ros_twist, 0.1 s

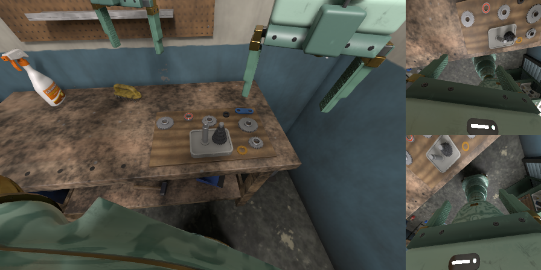R 344 -35 399, 0 0 -100, 0 -100 0, 110. L 433 298 402, 0 0 -100, 0 -100 0, 110. Base. Camera 117 28 543, 59 19 -78, 32 -95 0

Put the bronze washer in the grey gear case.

right_twist: {linear: {x: 0.000, y: 0.000, z: 0.000}, angular: {x: 0.00, y: 0.00, z: 0.00}}
right_gripper: {position: 0.110}
left_twist: {linear: {x: 0.000, y: 0.000, z: 0.000}, angular: {x: 0.00, y: 0.00, z: 0.00}}
left_gripper: {position: 0.110}
cmd_vel: {linear: {x: 0.072, y: -0.151}, angular: {z: -0.07}}
